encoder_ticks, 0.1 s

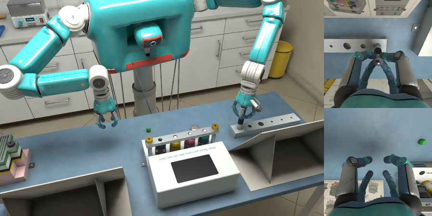R joints 41 62 -60 138 64 -91 43, 277 -247 130, 0 0 -100, 80 59 0, 38, tips 0 -26 123, 26 0 123, 0 26 123, -26 0 123. L joints 96 53 -126 100 -80 43 3, 446 282 112, 1 0 -100, 60 -80 0, 15, tips 0 14 121, 14 0 121, 0 -14 120, -14 0 120. Torso joints 586. Base. Camera 1054 -320 838, -71 28 -65, 39 92 -2
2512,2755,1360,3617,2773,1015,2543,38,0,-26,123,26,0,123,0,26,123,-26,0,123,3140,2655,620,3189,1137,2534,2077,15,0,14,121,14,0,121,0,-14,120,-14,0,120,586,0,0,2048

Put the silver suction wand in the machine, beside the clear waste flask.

2512,2755,1360,3618,2773,1015,2543,39,0,-26,123,26,0,123,0,26,123,-26,0,123,3172,2680,630,3212,1156,2563,2068,0,0,-12,101,-22,0,88,0,22,89,22,0,90,586,0,0,2048
